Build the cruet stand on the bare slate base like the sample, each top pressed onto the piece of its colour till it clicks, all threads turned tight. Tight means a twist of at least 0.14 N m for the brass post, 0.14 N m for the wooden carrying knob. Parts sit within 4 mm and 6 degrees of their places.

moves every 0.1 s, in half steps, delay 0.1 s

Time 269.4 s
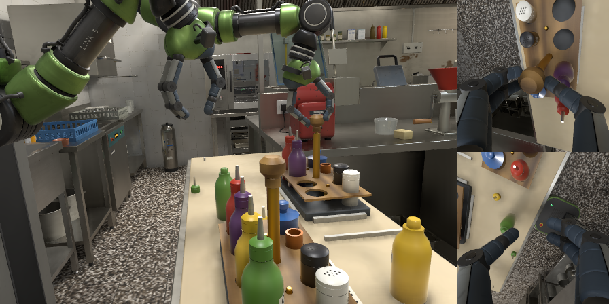C513 R483514398500600500416500445038t500472645i512527647m488526646e400511391 L553528452527595484416531545028t500523645i512478646m488477646e470460477

L505496509505664497500
L505496507505664497500
L505496505505666497500
L506496503505666495500
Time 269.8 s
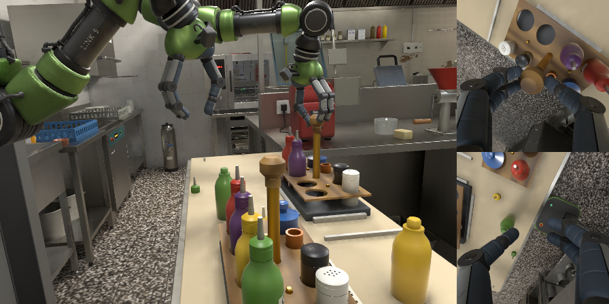C513 R483514399500600500416500445038t500472645i512527647m488526646e400511391 L553528452509595470472531591029t500523645i512478646m488477647e470459477

L506496499503666494500
L505496497503666494500
L505496497503666496500
L503496494503664496500
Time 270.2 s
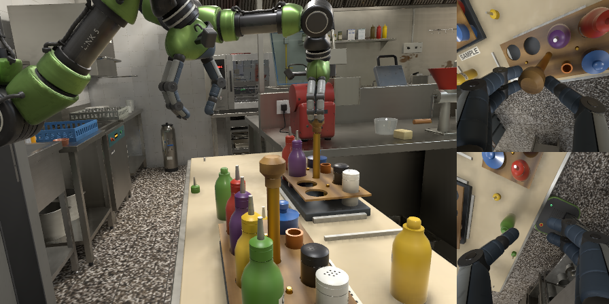C513 R483514399500600500416500445038t500472645i512527647m488526646e400511391 L554528452481595477562530572028t500524645i512478646m488478646e470459477

L501496494503664496500
L501496494501650494500t500490497i500507498m500508497
L501496496499606494500t500497500i500502500m500502500
L498496498499558496500t500501500i500499500m500499500
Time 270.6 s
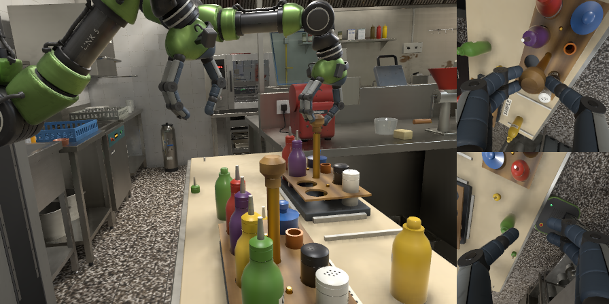C513 R483514398500600500416500445038t500472645i512527647m488526646e400511391 L554528451471596497595529512029t500524645i512478646m488478646e470459476

Lt500502500i500497500m500497500
Lt500503500i500496500m500496500
Lt500504500i500494500m500494500
Lt500505500
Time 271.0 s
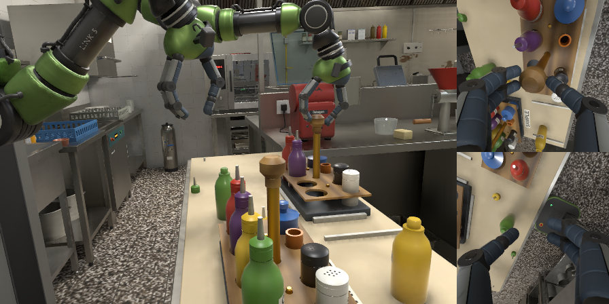C513 R483514398500600500416500445038t500472645i512527647m488526646e400511391 L554528451472596501596528496035t500527645i512475646m488475647e470459476

Lt500503500
hold
Li500499500
L495498503500486500500
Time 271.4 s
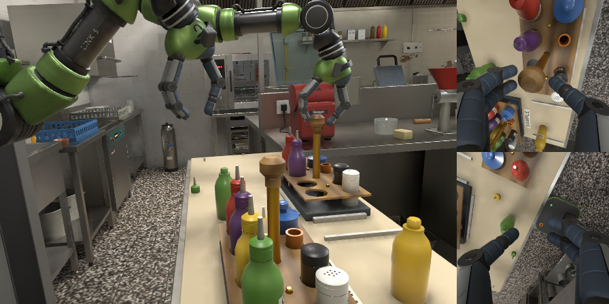C513 R483514398500600500416500445038t500472645i512527647m488526646e400511391 L554528451472596501596528496043t500531645i512471647m488471647e470459476

L495498505498442500500
L495498507498394502500
L494498509498360500500
L492498509498344500500
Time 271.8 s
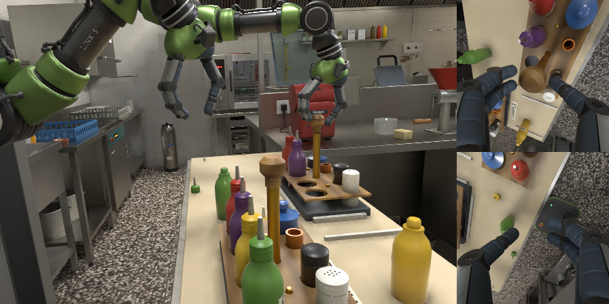C513 R483514398500600500416500445038t500472645i512527647m488526646e400511391 L554528451475596485584529546043t500531645i512470647m488470647e470459477

L492498509498338500500
L490498509498336500500
L491496507500336500500
L491496505500336500500
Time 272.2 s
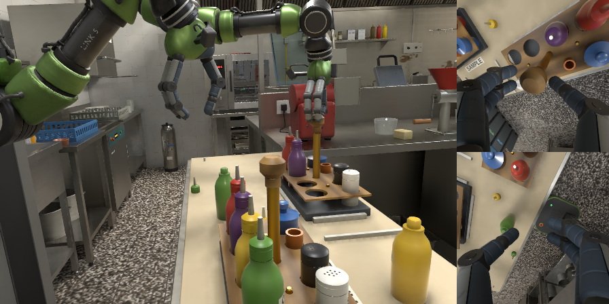C513 R483514398500600500416500445038t500472645i512527647m488526646e400511391 L553528452496595470518530594043t500531645i512470647m488470647e470460477

L491496505500336502500
L489498502498336502500
L489498502498338502500
L490498500498338502500
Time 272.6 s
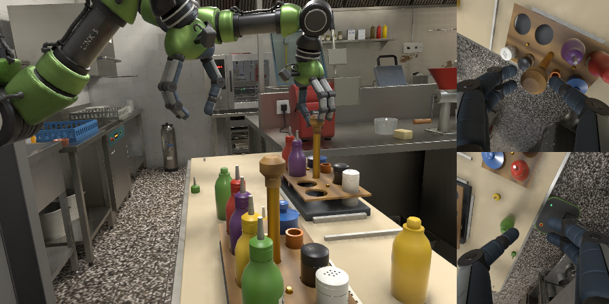C513 R483514398500600500416500445038t500472645i512527647m488526646e400511391 L553528451519595474447532579043t500531645i512470647m488470647e469460477

L490498500497338504500
L490498498497336504500
L492498499497336504500
L492496497497336504500
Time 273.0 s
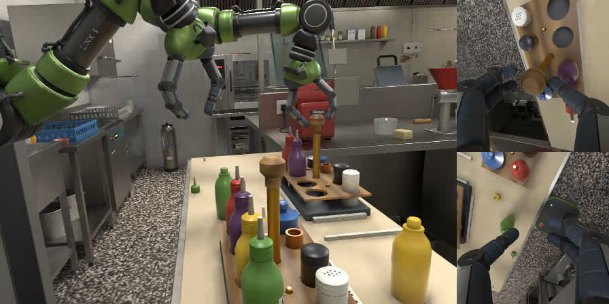C513 R483514398500600500416500445038t500472645i512527647m488526646e400511391 L553528451532595500405532498043t500531645i512470647m488470647e470460476

L494496497497336504500
L496498497496336501500
L496498497496334501500
L498498498496334501500
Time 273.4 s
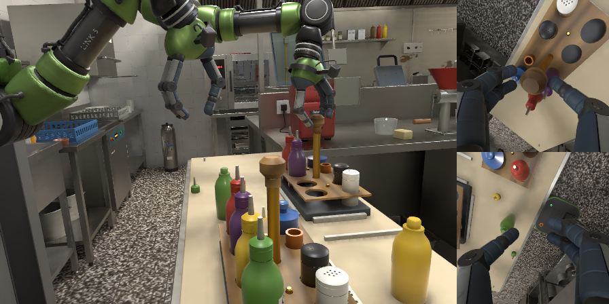C513 R483514398500600500416500445038t500472645i512527647m488526646e400511391 L554528451523595521434531431043t500531645i512470647m488470647e470459476

L500498498494336501500
L500498498494336501500
L502498500494336501500
L502498500496336499500
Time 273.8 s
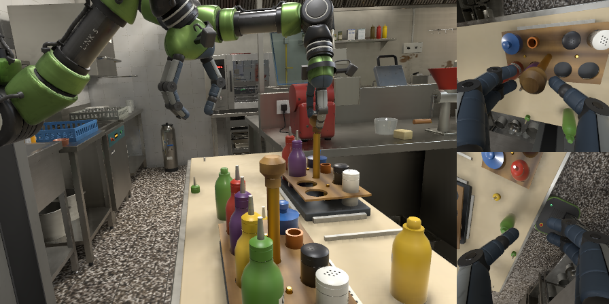C513 R483514398500600500416500445038t500472645i512527647m488526646e400511391 L554528451497596529513529405043t500531645i512470647m488470647e470459476

L504498503496336499500
L504498503496352499500
L502498502496396497500
hold
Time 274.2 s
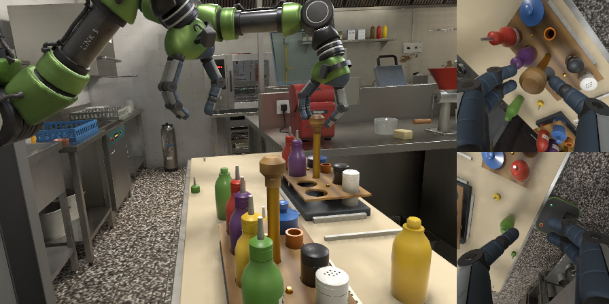C513 R483514398500600500416500445038t500472645i512527647m488526646e400511391 L554528451477596516580528446043t500531645i512470647m488470647e471458476

L498498500498476498500
hold
L496496501
hold
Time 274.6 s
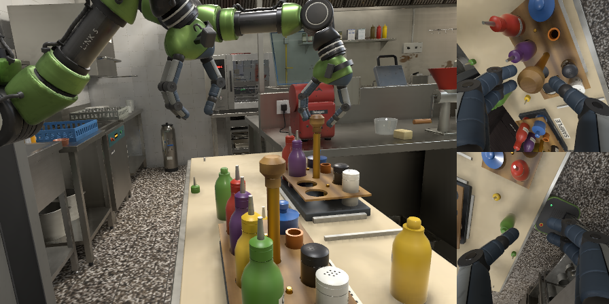C513 R483514398500600500416500445038t500472645i512527647m488526646e400511391 L555528451477596514583527451043t500531645i512470647m488470647e470458476

hold
Lt500495501i500505500m500505500
Lt500490501
Lt500496500i500505500m500505500
Lt500494500i500505500m500505500
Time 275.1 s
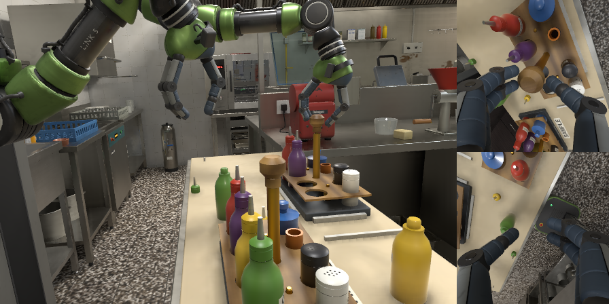C513 R483514398500600500416500445038t500472645i512527647m488526646e400511391 L555528451477596514583527451033t500524646i512474647m488474647e470459476

Lt500499500i500505500m500501500
Lt500498499i500501499m500502499
Lt500492497i500505498m500506498
Lt500486495i500509497m500511497
L494498501500516500500t500483494i500512496m500513496
L492498501502560500500
L490498498502606500500t500485495i500512497
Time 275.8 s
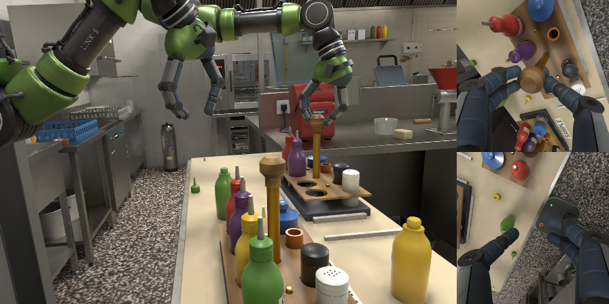C513 R483514398500600500416500445038t500472645i512527647m488526646e400511391 L554528451478596517578528444028t500522645i512477646m488476646e470459476

L488498498502640498500
L488498500502656498500
L488498500502662498500
L488498502502664500500
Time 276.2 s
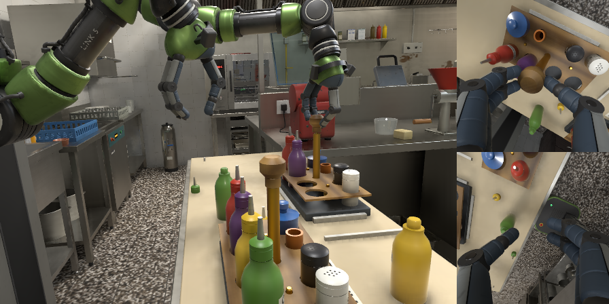C513 R483514398500600500416500445038t500472645i512527647m488526646e400511391 L554529450501596530506530405028t500522645i512477646m488476646e470460476

L487498504502664500500
L489498506502666500500
L490498509502666500500
L492498509502666500500
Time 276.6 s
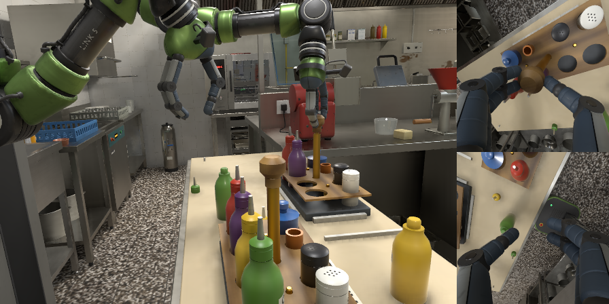C513 R483514398500600500416500445038t500472645i512527647m488526646e400511391 L553529450522595521437531428028t500522645i512477646m488476646e469461477

L494498511504664501500
L496498512504664501500
L498498512506664501500
L500498510504664499500
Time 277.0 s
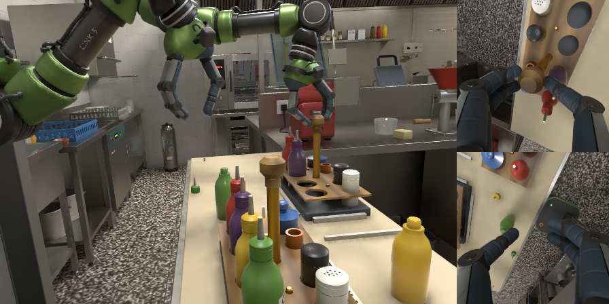C513 R483514398500600500416500445038t500472645i512527647m488526646e400511391 L553529451531595497405531504029t500523645i512477646m488477646e470460477

L500498510504664499500
L503498509504666499500
L505498507505666497500
L505498505505666497500
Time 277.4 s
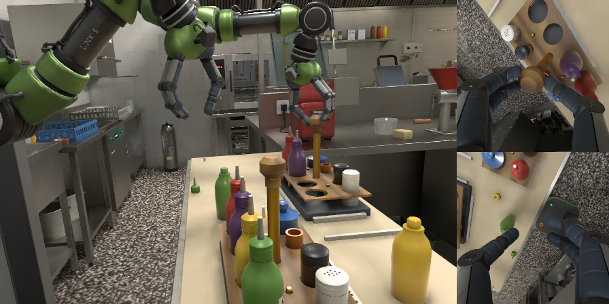C513 R483514399500600500416500445038t500472645i512527647m488526646e400511391 L553529452519595475444531576029t500523645i512477646m488477646e470459477

L506498503505666497500
L506498501505666497500
L506498499505666497500
L505498497505666497500
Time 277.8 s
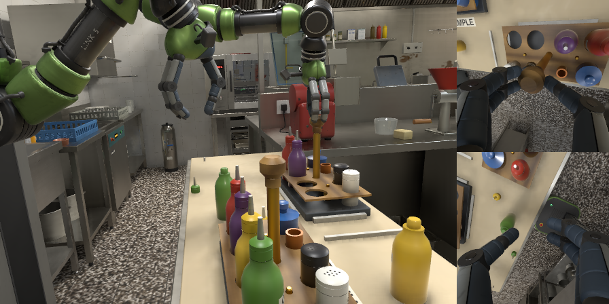C513 R483514399500600500416500445038t500472645i512527647m488526646e400511391 L554529452490595472534530589028t500523645i512477646m488477646e471458477

L503498494503666494500
L501498494503666496500
L499498494501664496500
L499498494501650496500t500490497i500508498m500508498
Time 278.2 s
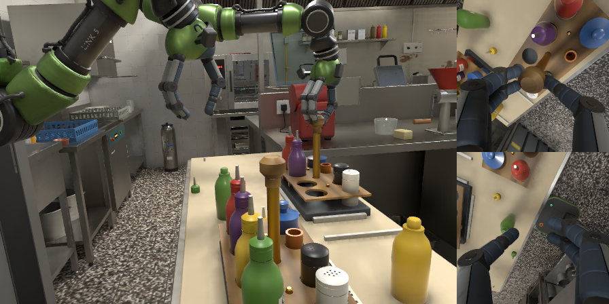C513 R483514398500600500416500445038t500472645i512527647m488526646e400511391 L554529452473596488587529539028t500523645i512477646m488477646e471458476

L499498496501606496500t500497500i500502500m500502500
Lt500501500i500499500m500499500
Lt500502500i500497500m500497500
Lt500503500i500496500m500496500
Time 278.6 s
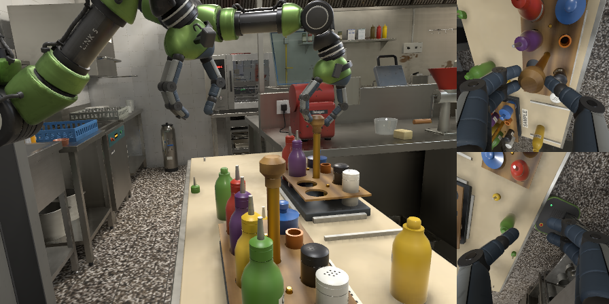C513 R483514398500600500416500445038t500472645i512527647m488526646e400511391 L554529451472596501596528497032t500525645i512475647m488475647e470458476

L498498502t500505500i500495500m500495500
Lt500505500
hold
hold
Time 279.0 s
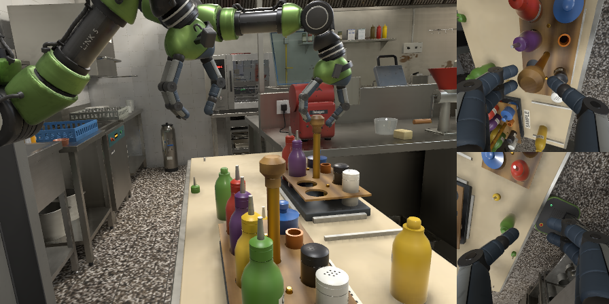C513 R483514398500600500416500445038t500472645i512527647m488526646e400511391 L555529451472596501596528496042t500530645i512471647m488471647e471458476

hold
L493498503500486500500
L493498505498442500500
L493498507498394500500
L492498509498360500500
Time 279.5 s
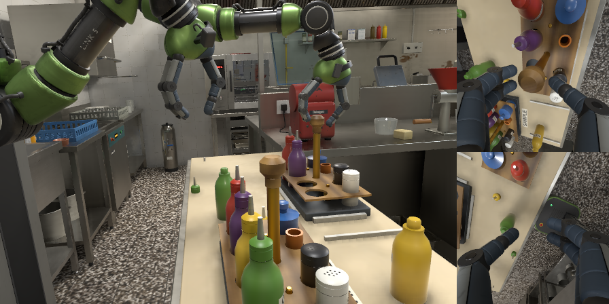C513 R483514398500600500416500445038t500472645i512527647m488526646e400511391 L554529451472596496595528510043t500531645i512471647m488471647e470459476

L494498511498344500500
L492498509498338500500
L492498509498336500500
L491498507498336500500
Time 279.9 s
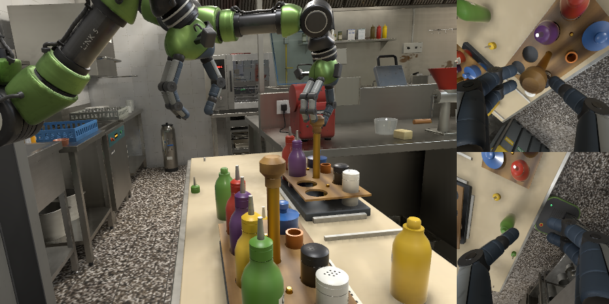C513 R483514398500600500416500445038t500472645i512527647m488526646e400511391 L554529452484596475557529577043t500531645i512471647m488471647e470460477

L491498507498336500500
L489496504500336502500
L489496502500336502500
L490496500498338502500
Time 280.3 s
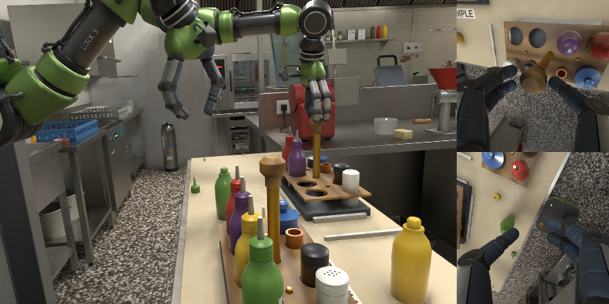C513 R483514398500600500416500445038t500472645i512527647m488526646e400511391 L553529451513595472465531588043t500531645i512471647m488471647e470460477

L490498500498338502500
L490498500497336504500
L490498498497336504500
L492496499497336504500
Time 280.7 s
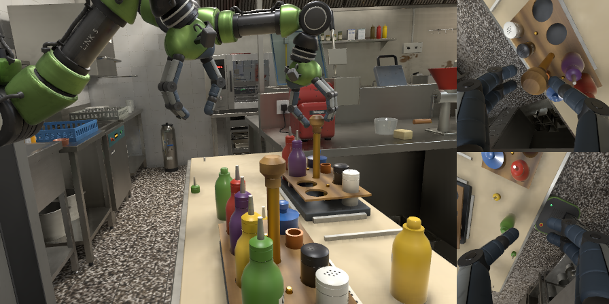C513 R483514398500600500416500445038t500472645i512527647m488526646e400511391 L553529451529595487413532539043t500531645i512471647m488471647e470460476

L492498497497336504500
L494498497495336503500
L496498497496336501500
L498498498496336501500
